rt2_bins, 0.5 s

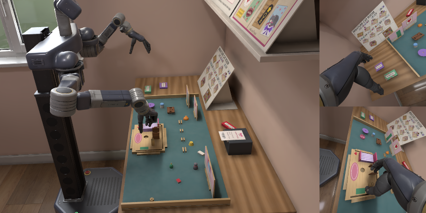R 402 -263 923, -10 -3 -99, 46 89 -8, 56, tips 15 12 124, 24 82 125, 6 82 125, -10 40 66, -21 39 60. L 367 367 1091, 0 0 -100, -100 0 0, 96, tips 15 12 123, 21 -106 124, 4 -106 125, -13 -107 122, -28 -104 102. Base. Camera 479 -1437 1697, 0 87 -49, 100 -2 -4

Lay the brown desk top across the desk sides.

0 162 201 115 124 121 59 108 128 128 128 128 128 128 128 128 128 128 128 128 128 128 128 128 128 128 128 128 128 0 128 128 128 128 128 128 128 128 128 128 128 128 128 128 128 128 128 128
